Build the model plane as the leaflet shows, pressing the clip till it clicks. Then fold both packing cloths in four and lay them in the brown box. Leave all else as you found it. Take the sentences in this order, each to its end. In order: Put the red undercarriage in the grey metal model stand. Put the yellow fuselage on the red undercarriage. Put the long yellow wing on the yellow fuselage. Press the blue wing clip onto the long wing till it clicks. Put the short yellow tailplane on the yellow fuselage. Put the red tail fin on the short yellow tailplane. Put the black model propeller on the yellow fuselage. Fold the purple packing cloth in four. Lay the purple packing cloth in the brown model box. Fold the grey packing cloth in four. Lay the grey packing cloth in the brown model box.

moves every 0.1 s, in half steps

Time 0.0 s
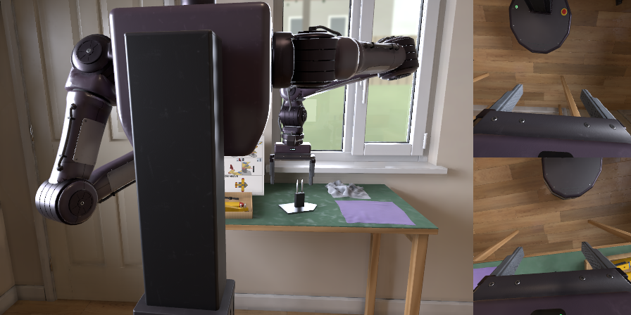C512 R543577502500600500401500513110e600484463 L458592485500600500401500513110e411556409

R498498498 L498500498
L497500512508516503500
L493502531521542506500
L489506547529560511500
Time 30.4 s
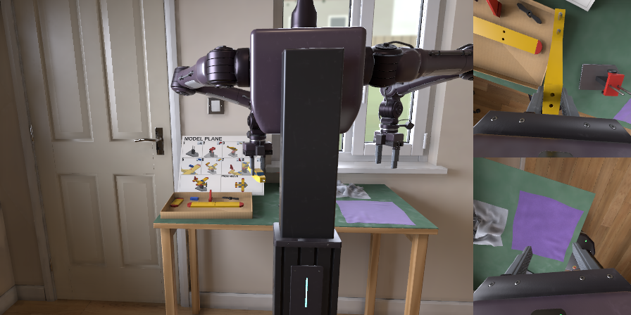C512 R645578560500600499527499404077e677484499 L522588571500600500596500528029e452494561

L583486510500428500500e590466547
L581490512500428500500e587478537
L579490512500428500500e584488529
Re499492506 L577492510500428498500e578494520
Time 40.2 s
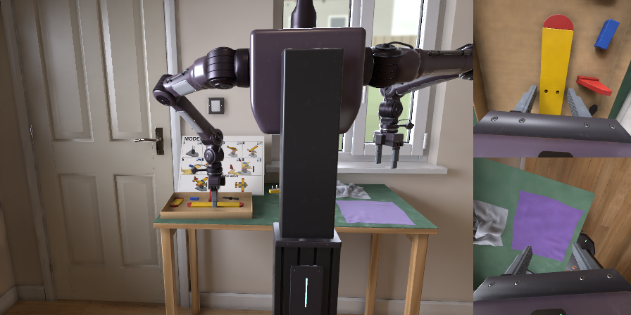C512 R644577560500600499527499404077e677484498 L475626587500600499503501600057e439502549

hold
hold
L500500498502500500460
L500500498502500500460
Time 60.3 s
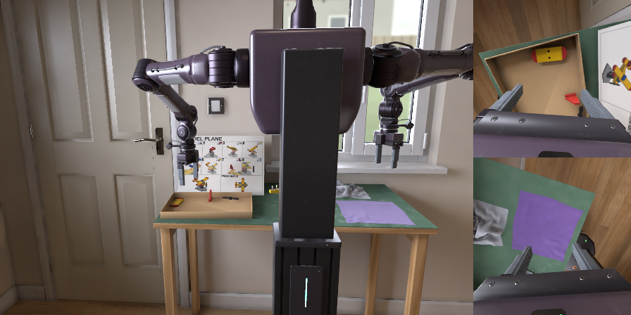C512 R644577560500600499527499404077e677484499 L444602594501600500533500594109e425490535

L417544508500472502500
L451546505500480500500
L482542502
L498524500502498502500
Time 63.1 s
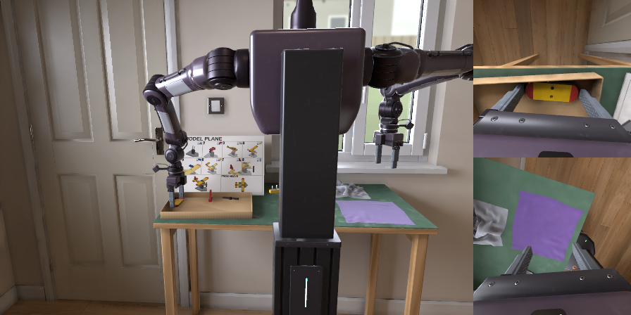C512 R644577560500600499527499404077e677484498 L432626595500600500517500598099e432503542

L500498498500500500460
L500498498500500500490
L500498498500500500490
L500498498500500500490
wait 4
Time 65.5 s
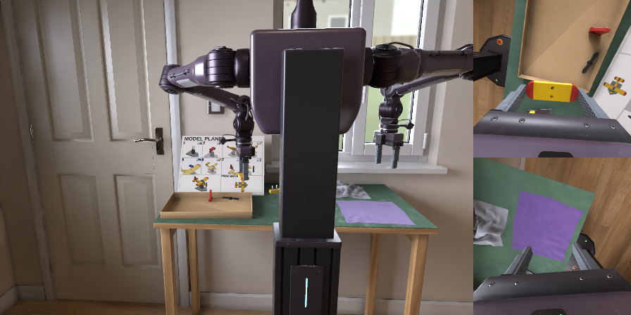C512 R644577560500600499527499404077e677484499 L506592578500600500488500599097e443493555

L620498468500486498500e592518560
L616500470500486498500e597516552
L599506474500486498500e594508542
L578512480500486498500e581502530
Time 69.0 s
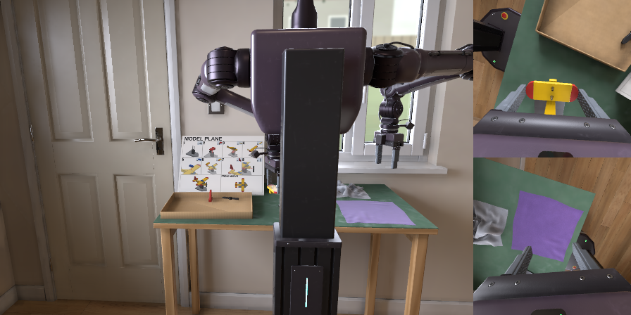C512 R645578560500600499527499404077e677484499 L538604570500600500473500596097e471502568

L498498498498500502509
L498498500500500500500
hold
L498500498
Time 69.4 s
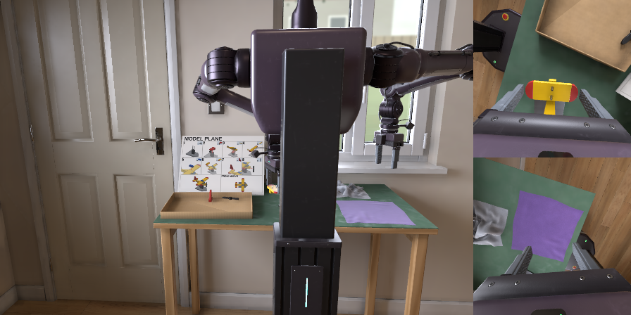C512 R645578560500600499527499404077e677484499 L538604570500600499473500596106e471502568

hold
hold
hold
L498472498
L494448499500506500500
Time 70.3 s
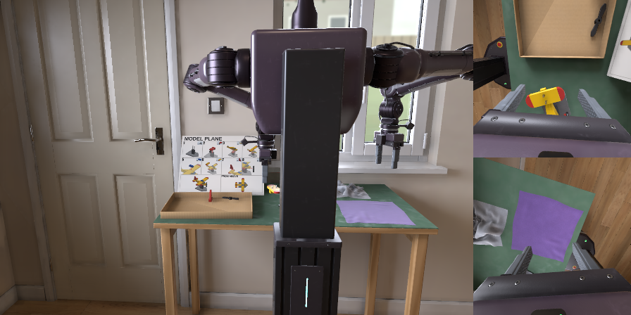C512 R645578560500600499527499404077e677484499 L526594576499600500517500598093e463492567

L403504546500568498460e440470474
Re502510502 L398510550500568500460e443476470
L396512550500566500460e449484471
L396514550500564500460e455488471
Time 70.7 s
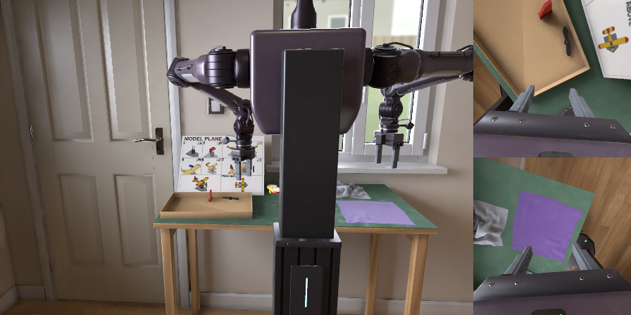C512 R645577560500600499527499404077e677485498 L504596587500600499563501578063e449487560

Re499492508 L394520550500564500460e455504471
L394522550500566500464e466512474
Re501500506 L399526548500566500500e474516479
L405528545502566500500
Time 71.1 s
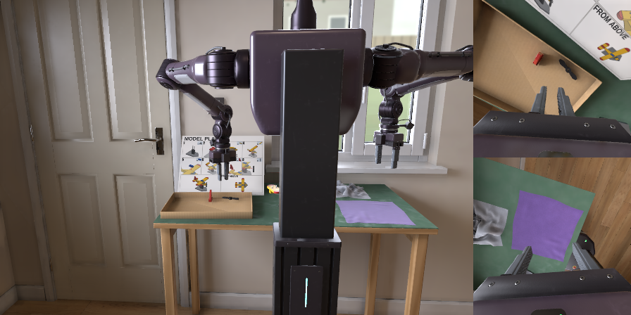C512 R644577560500600499527499404077e677485498 L481602598500600499592500538020e441488554

L418532538502568500500e496516498
L435536530500566500500e504520500
L462542518500546500500
L483542508502524500500
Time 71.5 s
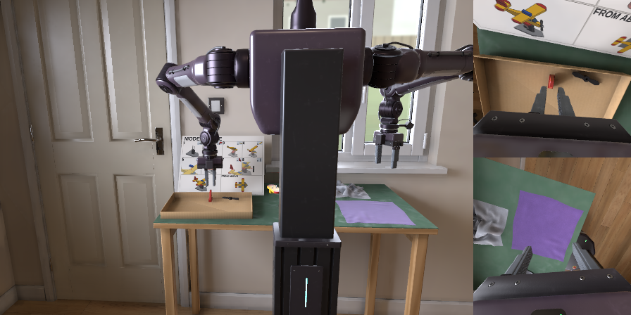C512 R644577560500600499527499404077e677485498 L469611604500600499600500499020e441492554

L494526499502510500500
hold
hold
hold
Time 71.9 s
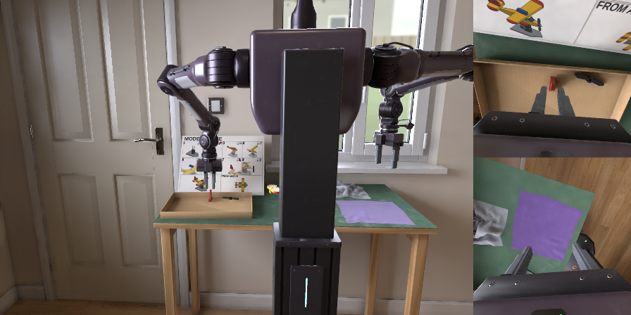C512 R644577560500600499527499404077e677485498 L469613604500600500600500496020e442494554

hold
L502512498500502500500
L502526498
L502534498500502500500
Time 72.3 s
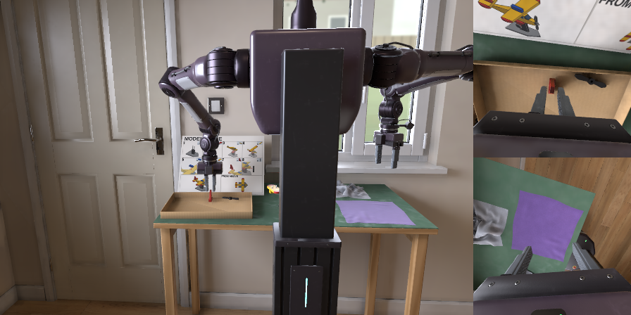C512 R644577560500600499527499404077e677485498 L469616604500600500600500495020e443496555

L500534498
L500528496
L498518498
L498510498
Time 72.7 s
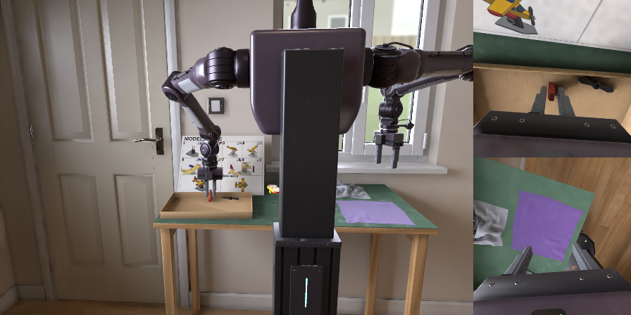C512 R644577560500600499527499404077e677485498 L469622604500600500600500495020e446499556

hold
hold
L500498498500500498480
hold
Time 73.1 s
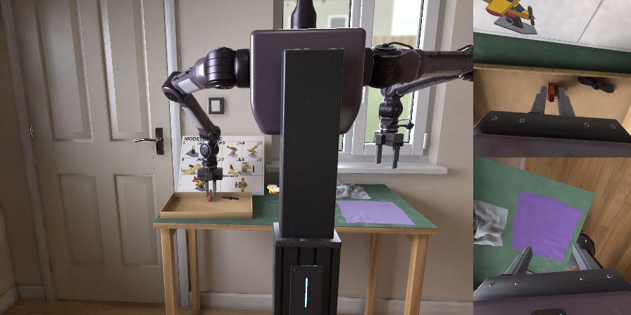C512 R644577560500600499527499404077e677485498 L469623604500600500600500495020e446500556

L498500498500500500500
hold
hold
hold
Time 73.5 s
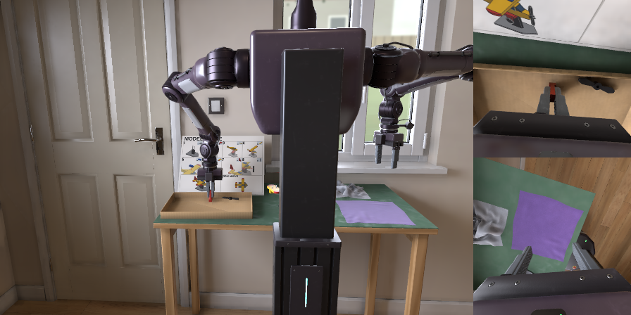C512 R644577560500600499527499404077e677485498 L469623604500600500600500495007e446500556

hold
hold
L500474498
L500446498500498500500
L507424495500482500500
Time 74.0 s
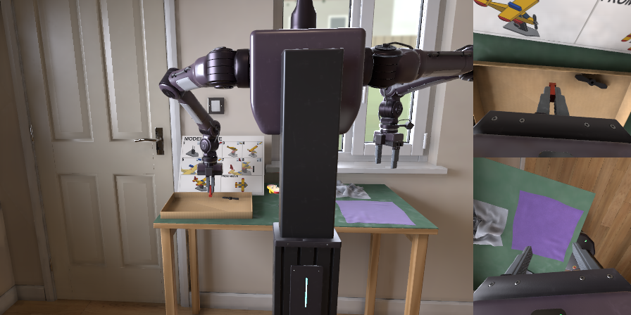C512 R644577560500600499527499404077e677485498 L470615604500600500600500497007e443497555

L518412486500464500500
L538416478500450500500
L558430468498440500500e492480495
Re499494508 L574444461498436500500e503486506
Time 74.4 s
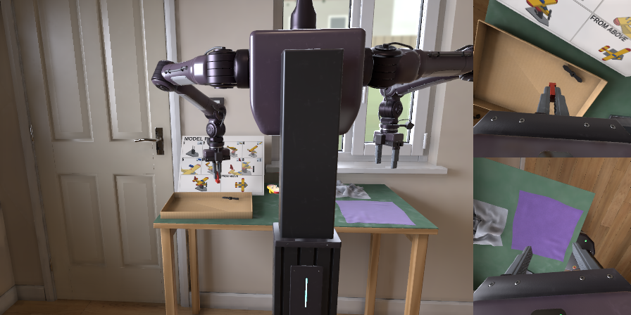C512 R644577559500600499527499404077e677485498 L480598599500600500593500537007e438490551

L583454456498436500500
L589466451498436500500
L592474447500438500500
L596478447500438498500
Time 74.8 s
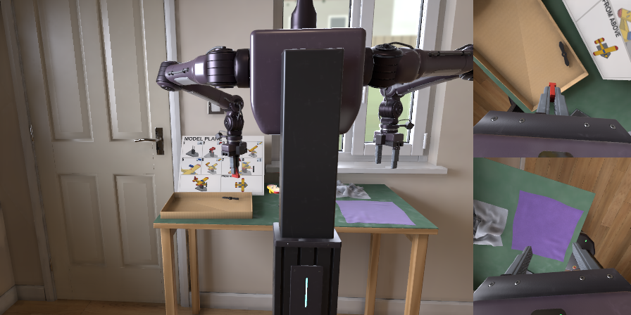C512 R644577560500600499527499404077e677484498 L500591588500600500566500575007e441490553

L596482447498438498500e545508535
L596488447498438500500
L594492449500436500500
L589496451500436500500
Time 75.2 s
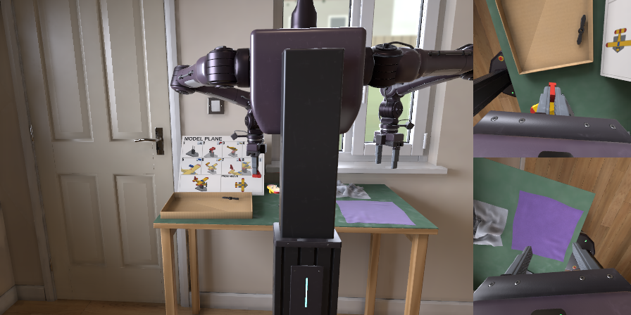C512 R645578560500600499527499404077e677484499 L521589577501600500523500597007e451493561

L583500456500436498500e567504535
L568506461498436498500e561502528
L553510469498440498500e552502521
L530520481500458500500e539504514
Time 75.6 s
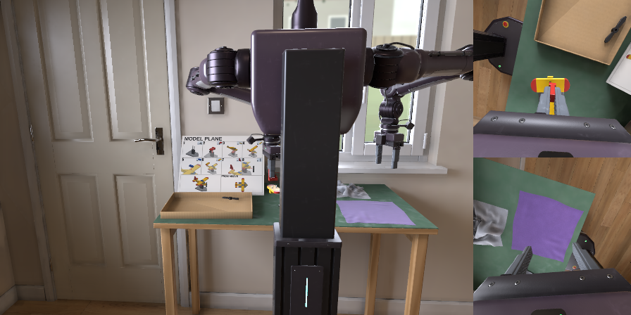C512 R645578560500600499527499404077e677484498 L535591570501600500479500598007e465495567

L511526491500478500500e523508506
L500518496e508508501
Le502504500
hold
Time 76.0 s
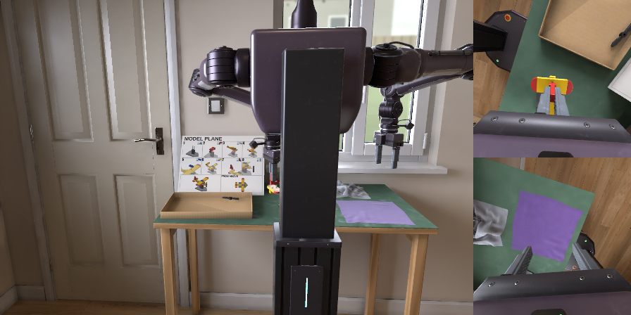C512 R644578560500600499527499404077e677484499 L536594570501600500473500596007e467496568

hold
L500498498
hold
L498502498502498500500
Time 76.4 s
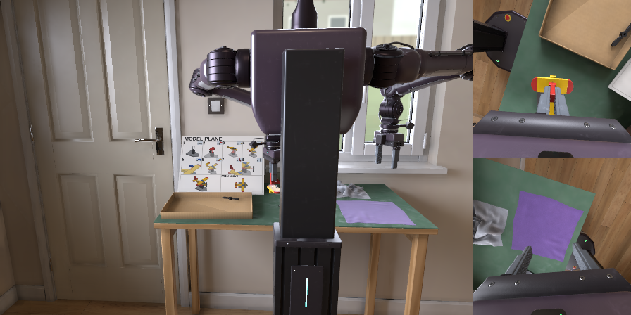C512 R645578560500600499527499404077e677484498 L536594570501600500473500596007e468496568

L496504498
L496506498
L498508498500500498500
L498510498
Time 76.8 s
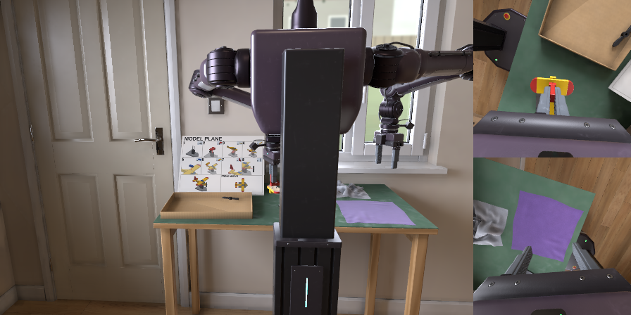C512 R645578560500600499527499404077e677484498 L536596569502600501472500596007e467497568

L496510498
L498510498
L498510500
L498510500
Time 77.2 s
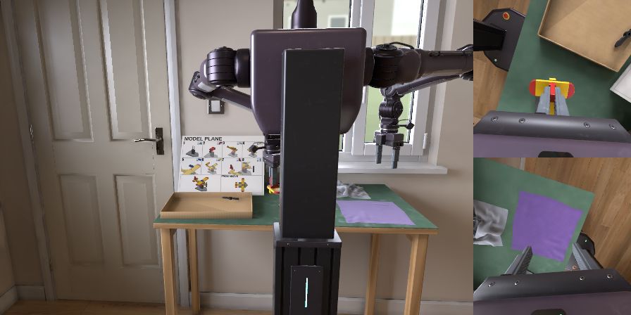C512 R645578560500600499527499404077e677484498 L536598570502600501472500596007e468498568

L498506498
hold
L498498498
hold
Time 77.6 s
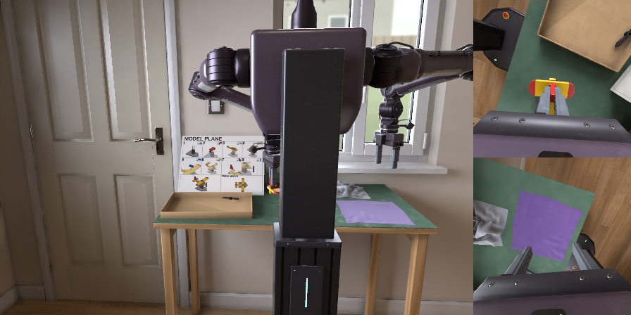C512 R645578560500600499527499404077e677484498 L536598570502600501472500596007e467499568

hold
L498500498
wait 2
L500500498500500500510
L500498498498500500509
hold
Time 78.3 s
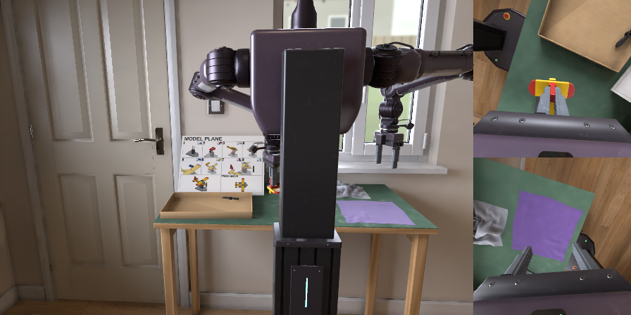C512 R645577560500600499527499404077e677484498 L536598569502600500472501596007e468499568

hold
L498500498
hold
hold
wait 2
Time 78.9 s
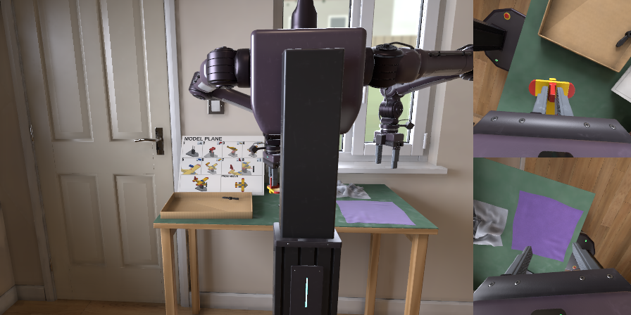C512 R645577560500600499527499404077e677484498 L536598569502600500472501596016e468499568

R490494503496472500460 L498474498
R479492512492446499460 L494446497
R468492521490436501460 L474422499e474440497
R457494528488434501500e475472584 L446414499e453424487
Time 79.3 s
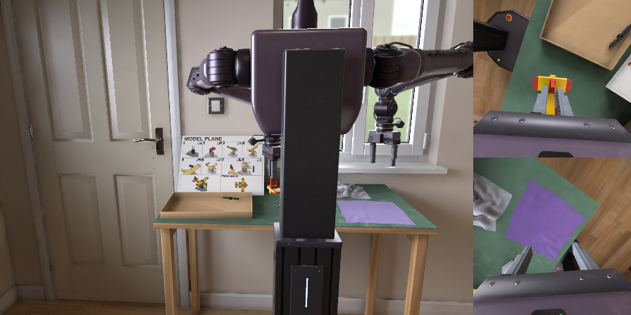C512 R641577562500600494557495418077e675482507 L534588569502600500472500596016e464492567

R448492533490432499500e464466595 L410428495500500502500e419442464
R442492538490432499460e454468598 L380454492e395466441
R437496542490434501474e444478597 L366476490e385484422
R435494548490434501500 L364486492e391490407
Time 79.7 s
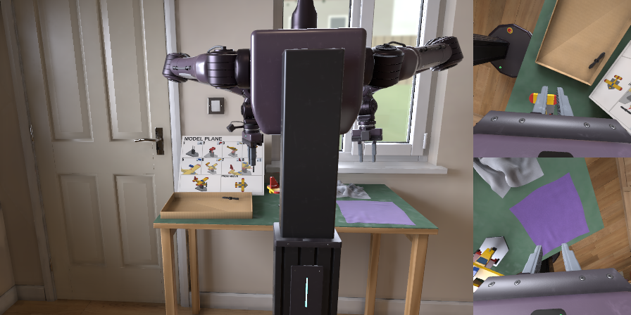C512 R629576571505599487590489458037e666475528 L511577569501600500472500596016e442483554

R435494550490434501500 L364494492500500502500
R435496550490434501500 L368500493
R434496552490434501500 L376504491
R434496554490434501500 L388504493
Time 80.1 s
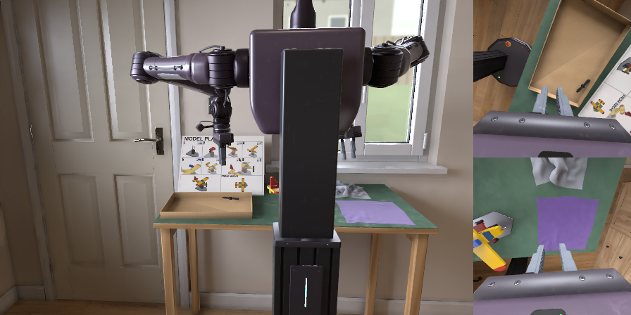C512 R614575583513598483599488508028e649472546 L482576567501600500472500596016e423484529

R434496552490434501500 L410504493
R437498550490434501500 L436504496
R441498548490434501500 L468502497
R447498547490434501500 L492500497
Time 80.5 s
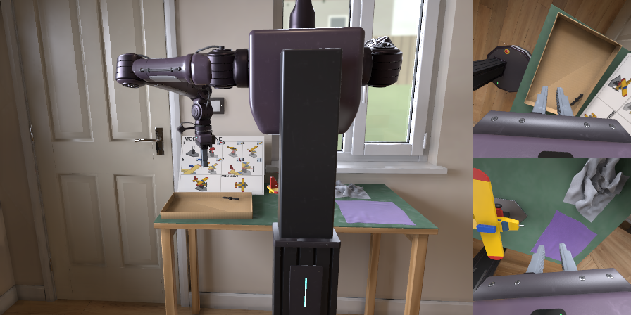C512 R599574595521596483582492556028e628471558 L467578567501600500472500596016e418487516

R454498542492434501500e413494523 L502498498
R458498536492434501500e418492516 L502498498500500502500
R465496529490436501500
R474496521492440501500
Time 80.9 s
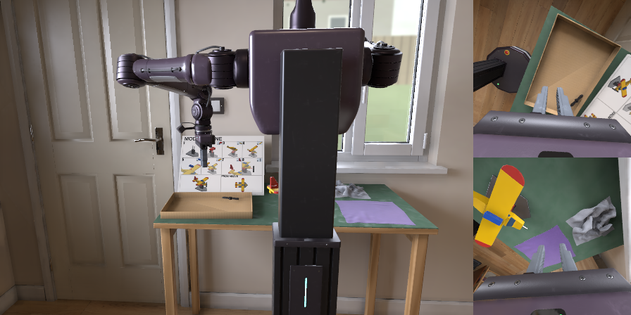C512 R590574603528595488545498589028e611470561 L467578567500600500472500596016e418487517

R487498513496464502500
R500498502498488500500
hold
hold
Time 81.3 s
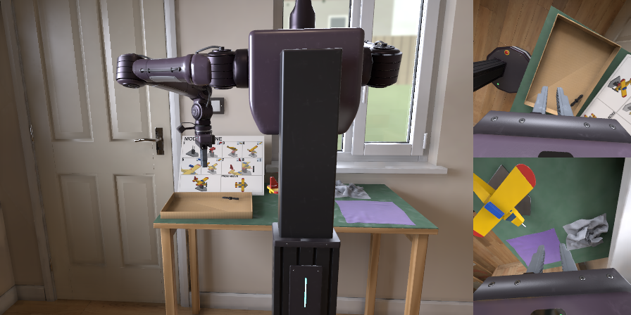C512 R588574605530595490529501596028e607469561 L467578567500600500472500596016e418487517

hold
hold
R502500496 L502498496
hold
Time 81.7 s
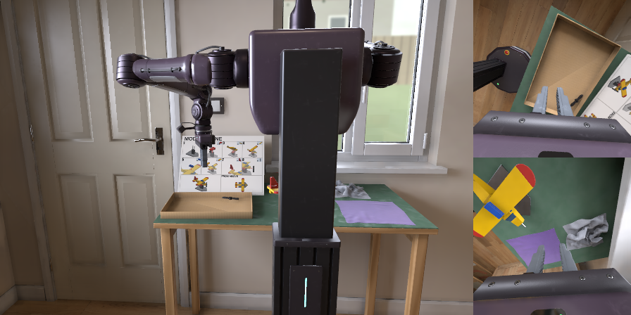C512 R588574605530595490529500596028e608469562 L467578567500600500472500596016e418487517

R505500494
hold
hold
R500498498
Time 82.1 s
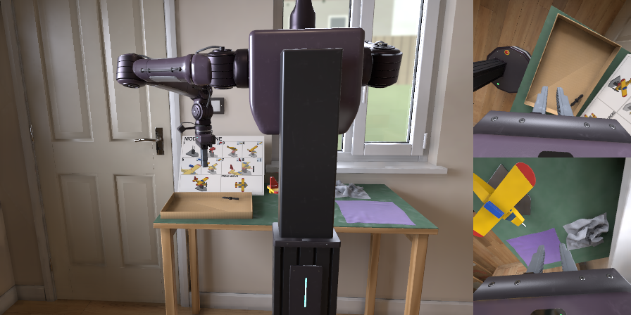C512 R588574605530595490530500596028e608469561 L467578567500600500472500596016e418487517

B500502500
B500507500
B499514500
L498498498 B498522499
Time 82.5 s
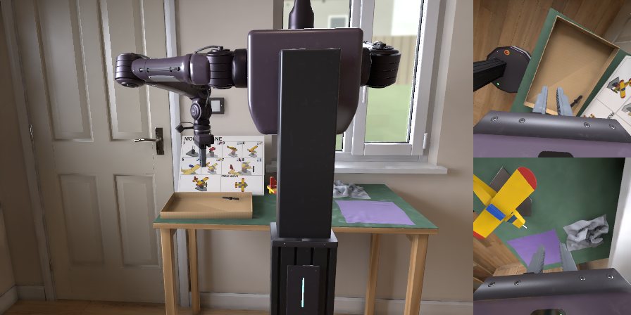C512 R586574605529595490530501596028e605469562 L465577567500600500472500596016e415487517

B498530499
B497537500
B497542500
L498500498 B497547499
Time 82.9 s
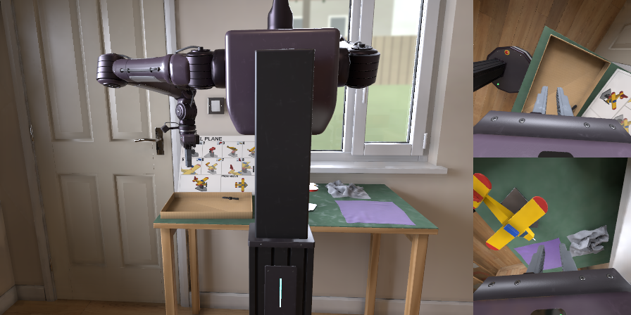C512 R570574605530595490530500595028e589469561 L449577567500600500472500596016e399487517

B497551499
B496554499
B496556499
B496557499
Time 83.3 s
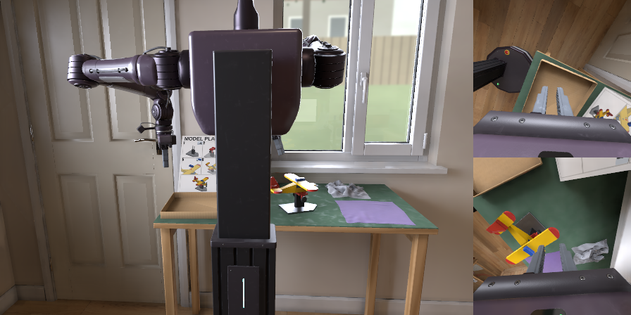C512 R546574605530595490530501595028e566469561 L425577567500600500473500596016e376487518

B496557499
B496556499
B496554499
B496551499
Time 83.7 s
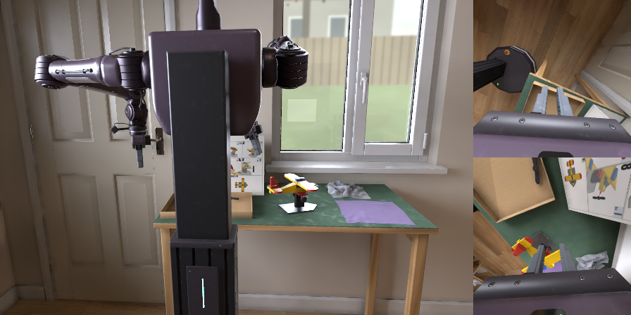C512 R522574605530595490530500595028e541469561 L400578568500600500473500596016e351487518

B497547499
B497542499
B497536500
B498530500
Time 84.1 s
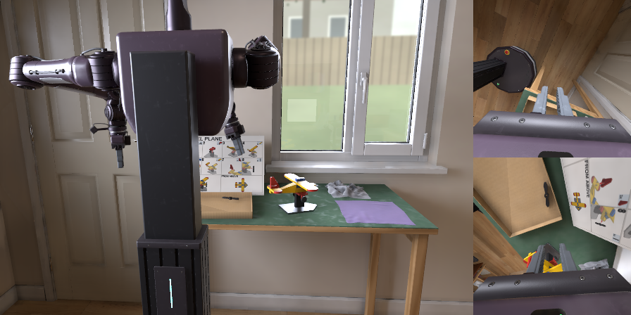C512 R503574605530595490531500595028e523469561 L381578568500600500473500596016e332487519

B499522499
B499515499
B499508500
hold
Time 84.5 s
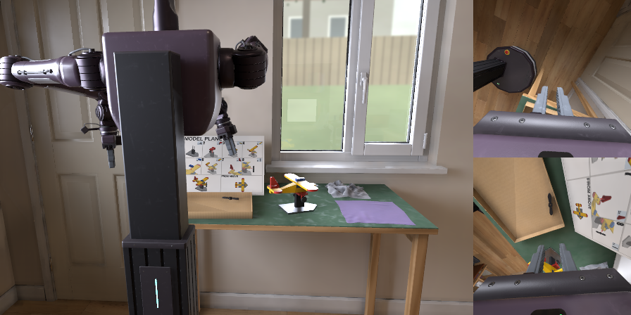C512 R496574605530595490531500595028e516469561 L374578568500600500473500596016e325487520

hold
hold
hold
hold
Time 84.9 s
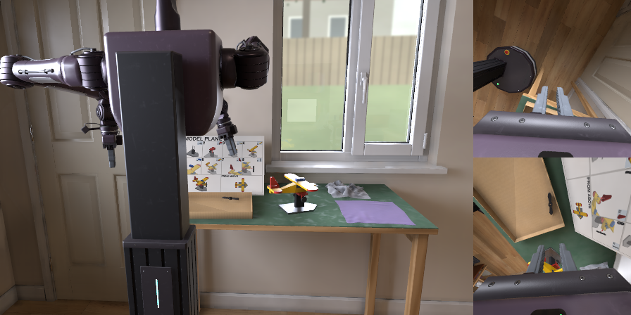C512 R496574605529595490531500595028e515469561 L375577568500600500473500596016e325487519

R496524498
R494554497
R494586499
R492608501e473594513
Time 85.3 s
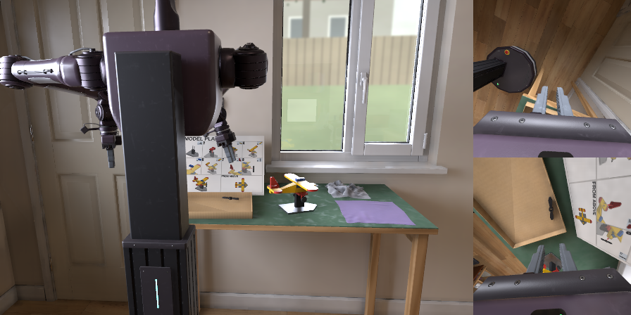C512 R495585605530595490531501595028e512477563 L375577568500600500473500596016e325487519

R492614499e471604505
R496604498e472598495 L502498498e499500508
R498582496e479584490
R503558494e481562490
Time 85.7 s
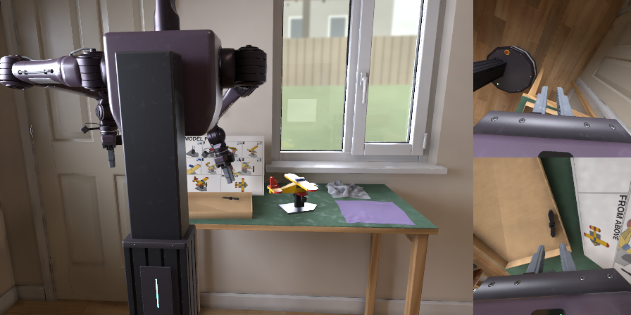C512 R493608606530595490531501595028e507498563 L375577568500600500473500596016e325487519

R505530494e489536493
R502506498
hold
hold
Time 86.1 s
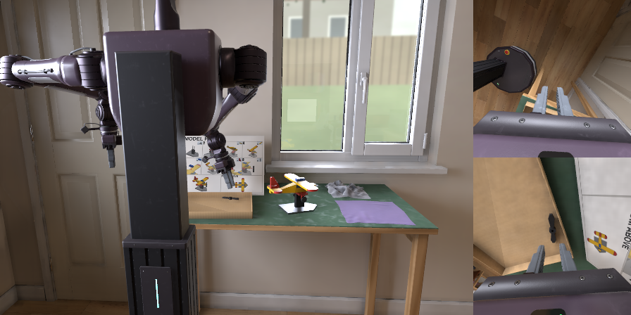C512 R493612605530595490531501595028e506502562 L375577568500600500473500596016e325487519

hold
hold
hold
R504498496
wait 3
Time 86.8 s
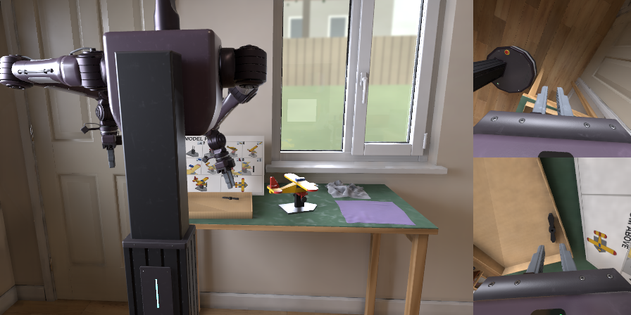C512 R494612606530595490531500595028e507502562 L375577568500600500473500596016e325487519

R502498498500500500496
hold
hold
hold
